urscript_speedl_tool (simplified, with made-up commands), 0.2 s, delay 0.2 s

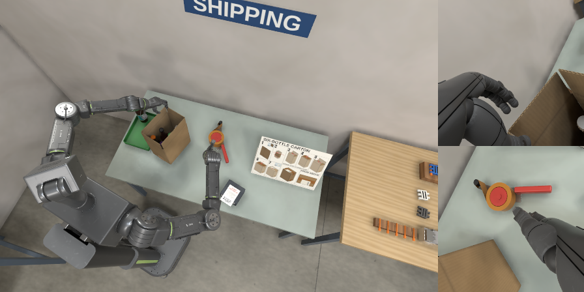R -103 1310 576, -74 35 58, 52 84 15, 25, tips 46 87 63, 22 120 81, 4 129 86, -15 122 82, -34 103 72. L -322 1256 784, 22 97 8, -77 23 -59, 37, tips 13 -14 104, 20 -64 105, 5 -64 105, -9 -34 55, -18 -33 50. Base. Camera 2370, 0 91 40, 100 0 0

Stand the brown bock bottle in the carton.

right: speedl(in_tool([0.000, 0.000, 0.000, 0.00, 0.00, 0.00]), a=5)
right: rq_move(176)
right: set_thumb([0.000, 0.000, 0.000])
right: set_index([0.000, 0.000, 0.000])
right: set_middle([0.000, 0.000, 0.000])
right: set_ring([0.000, 0.000, 0.000])
right: set_little([0.000, 0.000, 0.000])
left: speedl(in_tool([-0.235, 0.067, 0.071, 0.11, -0.33, -0.49]), a=5)
left: rq_move(136)
left: set_thumb([0.000, 0.000, 0.000])
left: set_index([0.000, 0.000, 0.000])
left: set_middle([0.000, 0.000, 0.000])
left: set_ring([0.000, 0.000, 0.000])
left: set_little([0.000, 0.000, 0.000])
set_base([0.000, 0.000, 0.00])
